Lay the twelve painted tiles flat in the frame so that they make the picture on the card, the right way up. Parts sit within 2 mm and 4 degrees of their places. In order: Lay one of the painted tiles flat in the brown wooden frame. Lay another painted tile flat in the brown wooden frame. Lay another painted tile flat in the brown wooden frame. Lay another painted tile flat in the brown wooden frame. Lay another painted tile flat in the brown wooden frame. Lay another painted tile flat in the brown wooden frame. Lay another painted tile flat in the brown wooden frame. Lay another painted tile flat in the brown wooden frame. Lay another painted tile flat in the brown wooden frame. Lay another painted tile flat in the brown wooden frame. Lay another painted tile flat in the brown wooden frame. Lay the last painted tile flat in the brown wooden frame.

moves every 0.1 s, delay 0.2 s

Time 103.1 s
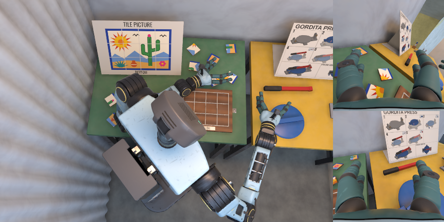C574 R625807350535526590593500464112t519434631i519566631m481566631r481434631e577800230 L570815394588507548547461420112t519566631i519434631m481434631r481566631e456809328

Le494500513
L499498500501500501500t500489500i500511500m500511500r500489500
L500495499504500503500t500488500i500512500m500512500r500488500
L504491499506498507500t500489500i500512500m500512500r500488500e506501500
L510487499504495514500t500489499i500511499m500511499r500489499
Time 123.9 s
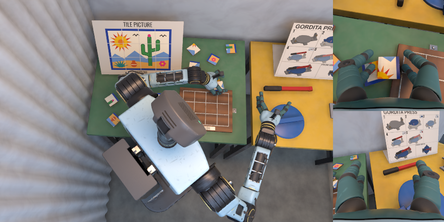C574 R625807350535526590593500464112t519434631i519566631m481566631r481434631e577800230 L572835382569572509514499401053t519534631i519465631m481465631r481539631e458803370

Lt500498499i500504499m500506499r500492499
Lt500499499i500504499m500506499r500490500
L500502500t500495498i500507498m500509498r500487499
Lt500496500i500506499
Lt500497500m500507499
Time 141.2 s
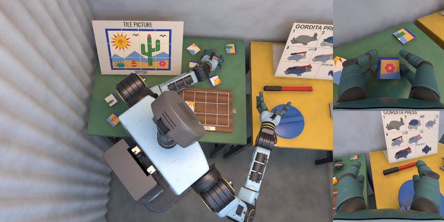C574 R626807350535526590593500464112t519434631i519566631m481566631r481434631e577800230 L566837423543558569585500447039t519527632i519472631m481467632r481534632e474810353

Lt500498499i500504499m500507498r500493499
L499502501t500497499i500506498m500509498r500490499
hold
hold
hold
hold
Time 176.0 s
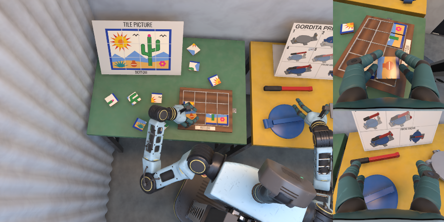C574 R670810345517557580598500479112t519434631i519566631m481566631r481434631e676829246 L539828339575566508511500401024t519521630i519481629m481467631r481532631e485819266

L511508498
hold
L502502499
hold
hold
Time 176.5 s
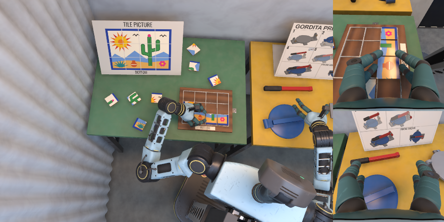C574 R670810345517557580598500479112t519434631i519566631m481566631r481434631e676829246 L545831338576565495494500400024t519521630i519481629m481467631r481532631e484818271

hold
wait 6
L501500497
L501501496
L501503496
L501504497
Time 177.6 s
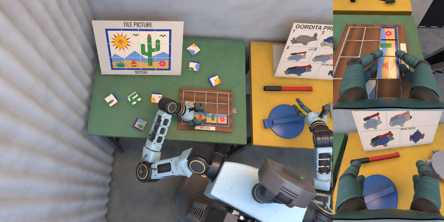C574 R670810345517557580598500479112t519434631i519566631m481566631r481434631e676829246 L546832338576565495494500400024t519521630i519481629m481467631r481532631e484818270

L500505498
L500505499
L500504499t500504501i500495501m500505499r500495500
Lt500512502i500487502m500499500r500501500
Lt500516501i500481502m500495500r500506500
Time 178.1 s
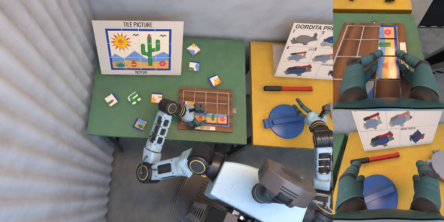C574 R670810345517557580598500479112t519434631i519566631m481566631r481434631e676829246 L546833338576565495494500400024t519521630i519481629m481467631r481533631e484819270

L500500499t500514501i500484501m500494500r500506500
Lt500508500
Lm500497500
Lm500499500
hold
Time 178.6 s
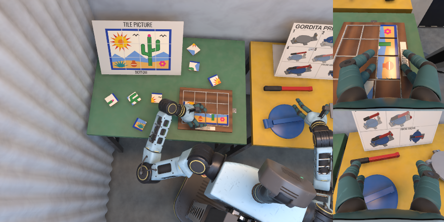C574 R670810345517557580598500479112t519434631i519566631m481566631r481434631e676829246 L546834338576565495494500400061t519539631i519462631m481461631r481539631e484819269

hold
L501496499
L504493499
L515484500500501500500
L527476501500503499500
L544468502500504498500
L556464502500505497500
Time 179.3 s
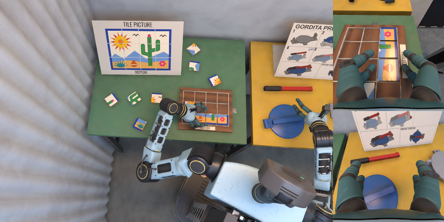C574 R670810345517557580598500479112t519434631i519566631m481566631r481434631e676829246 L549830338576565495493500400061t519539631i519462631m481461631r481539631e483818273

L566463502500505496500
L570464502500505495500
L573465503500506495500
L573468503500506495500
L570472503500505495500
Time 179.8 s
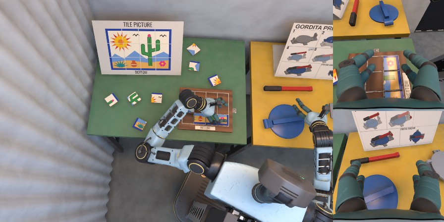C574 R670810345518557580598500479112t519434631i519566631m481566631r481434631e676829246 L574817340578562488486500401061t519539631i519462631m481461631r481539631e482813297

L564478503500504496500
L553486503500503496500
L541492502500502496500
L527498501
L516501500500501498500
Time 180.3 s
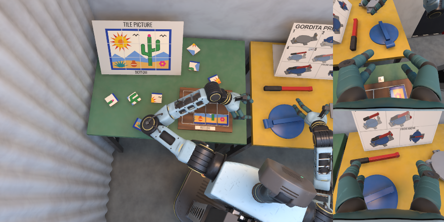C574 R670810345518557580598500479112t519434631i519566631m481566631r481434631e676829246 L598809342579559483479500402061t519539631i519462631m481461631r481539631e490805321

hold
hold
hold
L500500499
hold
hold
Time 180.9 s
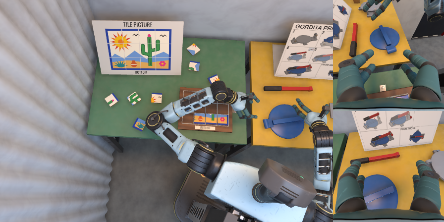C574 R670810345517557580598500479112t519434631i519566631m481566631r481434631e676829246 L602810342580557482478500402061t519539631i519462631m481461631r481539631e493807323

R500499499 L500499499
R500496499e500496500 L500495499e501497500
R500489499e500489500 L500489499e501491500
R500480499e500480500 L500480499e501482500
R500472499e500473502 L500472498e501474501
R500465498e501469504 L500465498e501470502
R500464498e501468505 L500464498e502469503
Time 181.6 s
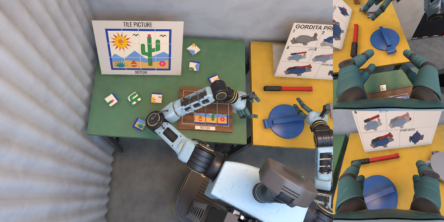C574 R670806345517557580598500479112t519434631i519566631m481566631r481434631e676824246 L602806342580557482478500402061t519539631i519462631m481461631r481539631e493802323

R500466499e501469504 L500466499e501471502
R500470499e500471501 L500471499e501472500
R500471499e500471500 L500471499e501472500
R500470499e500471500 L500471499e501471500
R500470499e500471500 L500470499e500471500
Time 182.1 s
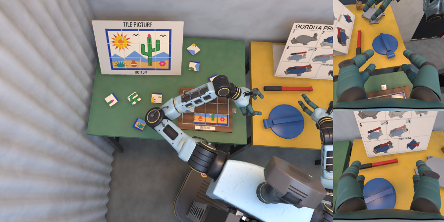C574 R670793345517557580598500479112t519434631i519566631m481566631r481434631e677812247 L602793342580557482478500402061t519539631i519462631m481461631r481539631e494791323

R500470499e500471500 L500470499e500471500
R500471499e500471500 L500471499e500471500
R500474498e499472498 L500474499e500472499
R500480498e499476495 L500480498e499476498
hold
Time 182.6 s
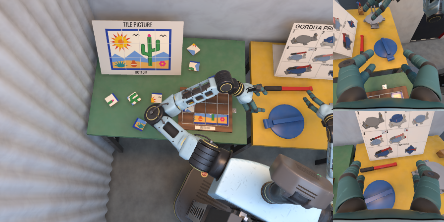C574 R670783345517557580598500479112t519434631i519566631m481566631r481434631e677803247 L602783342580557482478500402061t519539631i519462631m481461631r481539631e494781323

hold
L500498499
hold
hold
R500499499
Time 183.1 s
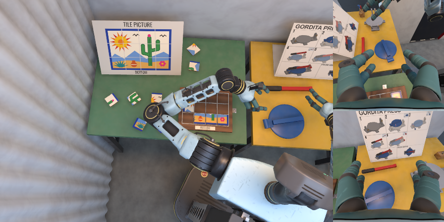C574 R670778345517557580598500479112t519434631i519566631m481566631r481434631e676797246 L602778342580557482478500402061t519539631i519462631m481461631r481539631e493775323

hold
B500500501
B500501505
B500504513
B499506522
B499508530
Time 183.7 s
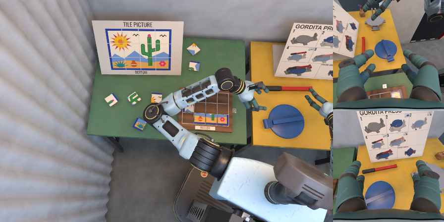C574 R668778346516557580598500481112t519434631i519566631m481566631r481434631e676797248 L600778342580558484480500402061t519539631i519462631m481461631r481539631e491775321

B498511538
B498513545
B498515552
B498516559
B497518566
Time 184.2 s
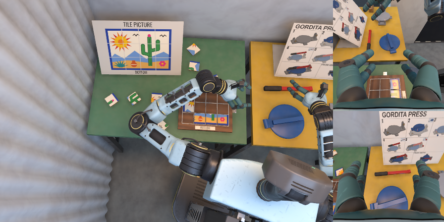C574 R645778360504557582600500495112t519434631i519566631m481566631r481434631e668797263 L579778346582557495494500400061t519539631i519462631m481461631r481539631e474775309

B497519571
B496520575
B496521578
B496523582
B496523584
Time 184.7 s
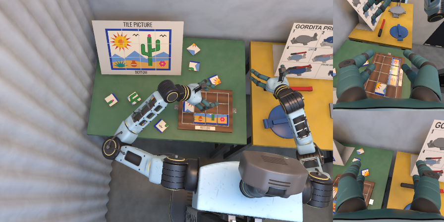C574 R601778375483557580598500521112t519434631i519566631m481566631r481434631e648797287 L540778344580557517520500402061t519539631i519462631m481461631r481539631e449775282

B496523585
B496523586
B496524586
B496523584
B496523582
